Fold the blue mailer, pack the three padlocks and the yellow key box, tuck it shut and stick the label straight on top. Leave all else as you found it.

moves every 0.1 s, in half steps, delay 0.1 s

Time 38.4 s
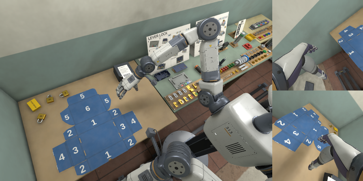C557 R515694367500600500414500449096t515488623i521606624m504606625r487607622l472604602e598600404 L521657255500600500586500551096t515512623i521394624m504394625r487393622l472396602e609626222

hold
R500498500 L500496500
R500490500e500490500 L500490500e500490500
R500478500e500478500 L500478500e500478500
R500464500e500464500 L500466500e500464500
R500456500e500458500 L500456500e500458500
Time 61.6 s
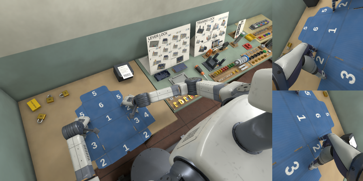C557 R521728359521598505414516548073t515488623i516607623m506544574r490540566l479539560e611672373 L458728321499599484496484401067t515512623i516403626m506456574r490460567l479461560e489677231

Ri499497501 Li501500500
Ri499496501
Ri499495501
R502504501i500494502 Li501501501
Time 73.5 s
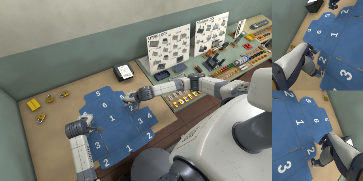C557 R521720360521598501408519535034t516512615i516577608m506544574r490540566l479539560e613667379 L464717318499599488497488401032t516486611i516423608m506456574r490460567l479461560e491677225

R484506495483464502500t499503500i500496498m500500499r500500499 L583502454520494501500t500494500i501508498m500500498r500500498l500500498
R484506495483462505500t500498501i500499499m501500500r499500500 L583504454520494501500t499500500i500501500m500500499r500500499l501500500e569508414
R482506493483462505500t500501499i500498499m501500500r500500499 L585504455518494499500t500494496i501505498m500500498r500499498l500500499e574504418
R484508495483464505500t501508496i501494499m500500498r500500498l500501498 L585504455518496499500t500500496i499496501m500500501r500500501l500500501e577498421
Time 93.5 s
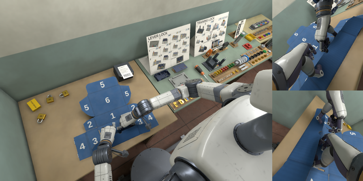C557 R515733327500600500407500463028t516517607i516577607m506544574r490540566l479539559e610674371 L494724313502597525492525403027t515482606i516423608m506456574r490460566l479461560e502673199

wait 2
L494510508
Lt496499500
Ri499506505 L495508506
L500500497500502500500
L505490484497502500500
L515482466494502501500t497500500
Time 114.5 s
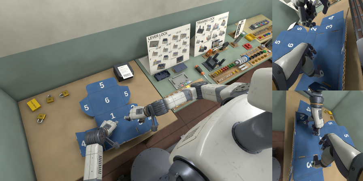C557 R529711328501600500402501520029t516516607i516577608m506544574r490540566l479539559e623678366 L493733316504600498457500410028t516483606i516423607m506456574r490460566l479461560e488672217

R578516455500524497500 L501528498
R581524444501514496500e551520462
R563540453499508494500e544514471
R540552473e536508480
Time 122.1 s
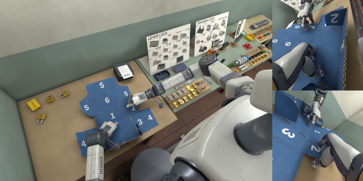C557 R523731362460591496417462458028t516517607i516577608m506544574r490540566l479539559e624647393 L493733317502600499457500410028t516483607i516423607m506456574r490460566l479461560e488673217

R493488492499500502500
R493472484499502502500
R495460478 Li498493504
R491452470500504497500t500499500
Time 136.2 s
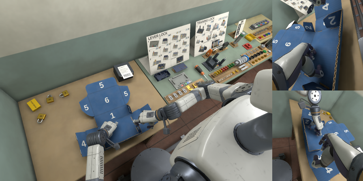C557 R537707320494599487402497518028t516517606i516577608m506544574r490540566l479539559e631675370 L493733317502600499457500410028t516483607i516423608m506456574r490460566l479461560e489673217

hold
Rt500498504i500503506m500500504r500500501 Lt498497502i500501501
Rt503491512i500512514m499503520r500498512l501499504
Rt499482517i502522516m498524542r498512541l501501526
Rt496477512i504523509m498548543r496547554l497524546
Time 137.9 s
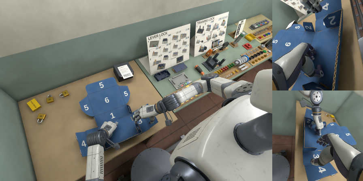C557 R539704331500599485400499493055t515514624i521583626m504583625r487584622l472578609e635661383 L493733317502600499457500410028t515483607i516423607m506456574r490460566l479461560e489673217

R507486568497460497500t500510500i500488500m500488500r500488500
R504486565497460497500t500500499i500499500m500499500r500494500l500502500
R493488563497464495500t501511498i500493499m500497500r500494500l500499500
R478490556495468493500t500501500i500497500m500499500
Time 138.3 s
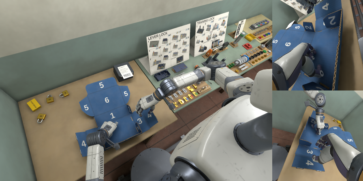C557 R541702342505599485405500469040t515520624i521576626m504576625r487574622l472575609e636649391 L493733317502600499457500410028t515483607i516423607m506456574r490460566l479461560e488673217

R461492545495478493500t501513498i500490498m500494499
R448498533495486493500t500498501i500498500m500496500
R441502522495494491500t500506499i500496500m500498500
R439504518495498491500t499495501i500502501m500499501
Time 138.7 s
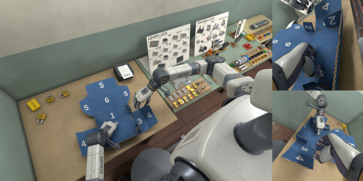C557 R534700350511598483410503456027t516528624i521568625m504571625r487571622l472573609e626647393 L493733317502600499457500410028t515483607i516423607m506456574r490460566l479461560e489673217

R438504517496500492500e435498501
R438504517496498492500
R439504518498498493500i500501500
R443510516498500493500
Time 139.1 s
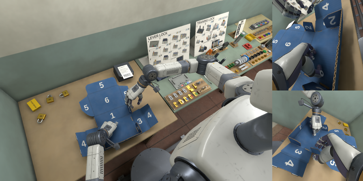C557 R523700352517596480411507455030t515524624i521569625m504570626r487571622l472573609e613647393 L493733317502600499457500410028t515483607i516423607m506456574r490460566l479461560e488673217

R461524510498500496500
R480536502498500496500
R494530501
hold
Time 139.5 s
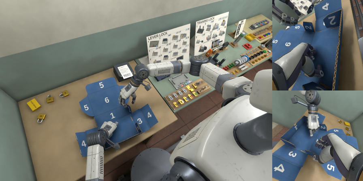C557 R517705353520596479411509455031t515524624i521570625m504570626r487571622l472573609e607649391 L493733317502600499457500410028t515483607i516423607m506456574r490460566l479461560e488673217

hold
hold
R498516499t500504500i500495500m500494500r500494500l500495500 Li500502502
R501528496
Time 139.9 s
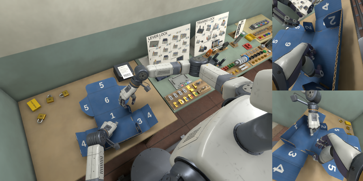C557 R517707353520596479411509455026t515526624i521567625m504567626r487568622l472570609e607649391 L493733317502600499457500410028t515483607i516423607m506456574r490460566l479461560e488673217

R503538493t500504500i500495500m500494499r500494500l500495500
R504536495t500504500i500495500m500494499r500494500l500495500 Li500502501
R504536495499500502500i500495500m500495500r500494500l500495500
R503532497t500503500i500495500m500496500r500494500l500495500
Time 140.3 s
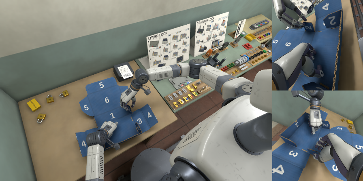C557 R519712352520596479411508455016t515530624i521562625m504561625r487561622l472565609e608653389 L493733317502600499457500410028t515483607i516423608m506456574r490460566l479461560e488673217

R500524497t500504500i500495500m500496500r500494500l500495500
Rt500504500i500495500m500495500r500494500l500494500 Li500501501
R496504502t500504500i500494500m500495500r500494500l501494500
Rt500504500i500494500m500495500r500495499l501494500
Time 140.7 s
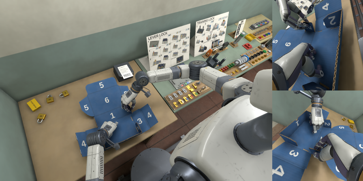C557 R519715351519596479411508455006t515534624i521555626m504555625r487554622l472558609e609654388 L493733317502600499457500410028t515483607i516423607m506456574r490460566l479461560e488673217

Rt500504500i500495500m500495500l500495500
Rt500505500 Lt498497502
Rt500505498i499496498m500499499l500495500
R497504503501500498500t502516494i499491496m500497498r501498499
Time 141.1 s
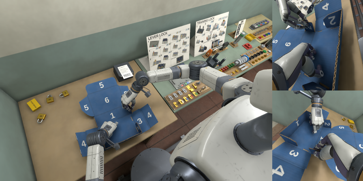C557 R519715351519596479411508455000t515536625i521551626m504552626r487552622l472552610e609654388 L493733317502600499457500410028t515483607i516423607m506456574r490460566l479461560e488673217

R501504496507500503500t503525489i499487494m500494496r501496499
R503502487515500507500t503526488i499486493m501493496r501496498
R507502482518500509500t503526488i498485493m501492496
R507504482519500508500
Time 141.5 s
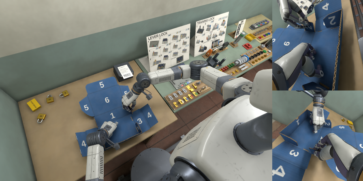C557 R520715349514598489411508456000t516538624i524550625m504551625r488551621l472549609e611654389 L493733317502600499457500410028t515483607i516423607m506456574r490460566l479461560e488673217

R507506482519500508500m500493497
R507506482519500508500r500498499
R508508481519500508500
R508510481518500507500
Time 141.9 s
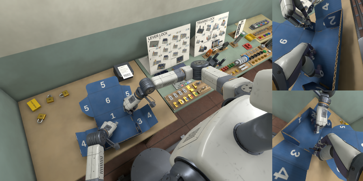C557 R521716346509600501410508457000t516538624i524550625m504551625r488551621l472549609e613654389 L493733317502600499457500410028t515483607i516423607m506456574r490460566l479461560e488673217

R508510481518500507500
R508512481518500507500
R508512481518500509500
R508514481518500509500e504516488
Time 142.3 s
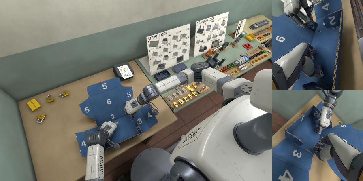C557 R523717342501599516410508458000t515538624i524550625m504551625r488551621l472549609e614657387 L493733317502600499457500410028t515483607i516423607m506456574r490460566l479461560e488673217

R508516481519502508500
R507516482518502507500
R507518482518500507500i496484493
R507518482518500507500
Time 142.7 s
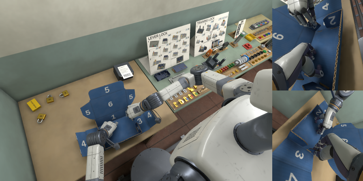C557 R524719339495596529409508459000t514538624i520551625m504551625r487551621l472549609e615661384 L493733317502600499457500410028t515483607i516423607m506456574r490460566l479461560e488673217

R507520482519500508500
R507520485519500508500t506526488i502485493m501493496
R507526485518500507500
R508528483518500507500
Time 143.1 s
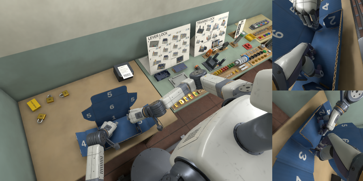C557 R526722336489590541409507460000t512539623i517551625m504551625r487551621l472549609e616666380 L493733317502600499457500410028t515483607i516423607m506456574r490460566l479461560e489673217

R504524488
Rt508526488l500499499
hold
hold
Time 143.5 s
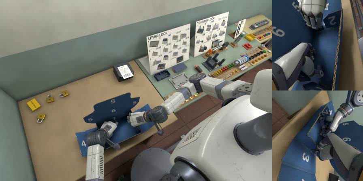C557 R526723335487588545408507460000t513539623i517551625m504551624r487551621l472549609e616669377 L493733317502600499457500410028t515483607i516423607m506456574r490460566l479461560e489673217

L500508497
L500484497
Ri503484493r500499500l499500500 L498452499
L497420500t501500500i500499500
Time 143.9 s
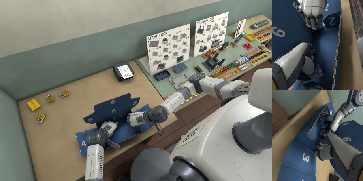C557 R526723335488589544409507460000t513539623i517551625m504551624r488550621l472549609e616669377 L493730316503600498456500410025t514480609i516424608m506456574r490460566l479461560e487672217

L501406498t502502498i500499499
L500408497
L484416487500508500500
R502506501 L466428472500516500500
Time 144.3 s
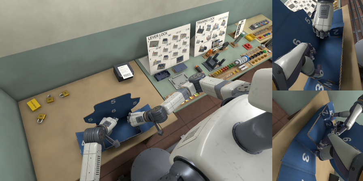C557 R526723335488589544409507460000t513539623i517551625m504551624r487551621l471549609e616669377 L493712315503600499455500411027t515482607i516423608m506456574r490460566l479461560e482666215

Ri503483492l499500500 L445448453500526503500t501501500
L435468440502534504500
L436482443503532503500
Rm500494497l502499500 L448490453502526501500
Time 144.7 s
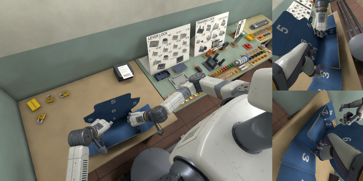C557 R526723335488589544409507460000t514539623i519551625m504551624r487551621l471549609e616669377 L481704305500600500438500421028t516483607i516423608m506456574r490460566l479461560e476656208

L470496473500514500500
L488498490500506500500
L498500499
hold
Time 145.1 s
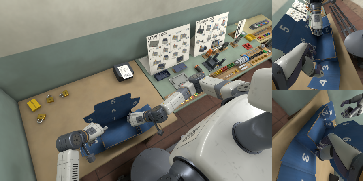C557 R526723335488589544409507460000t514539623i519551625m503551624r487551621l472549609e616669377 L477703302500600500433500426028t516483607i516423608m506456574r490460566l479461560e475653207

Ri501483493m501494498l499499500
hold
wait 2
L501502498
hold
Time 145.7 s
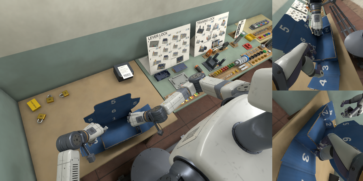C557 R526723335488589544409507460000t514539623i519551626m504551625r487551621l471548609e616669377 L477703302500600500433500426028t516483607i516423608m506456574r490460566l479461560e475653207

L500500500
hold
Rt508526488l499500500
Lt505488502i503505503m500503503r500501494l501501496
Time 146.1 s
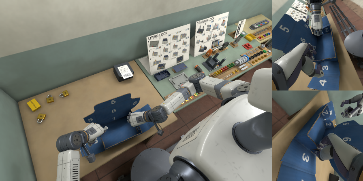C557 R526723335488589544409507460000t514539624i519551626m504551625r487551621l471549609e616669377 L477703302500600500433500426028t517483607i516423608m506456574r490460566l479461560e475653207

Lt505478499m500498507
Lt504478499i503505503m499497508r500501495l500501496
Lt503478496i503505502m499497508r500501497l500501498
Lt503479495i502506502m499496508
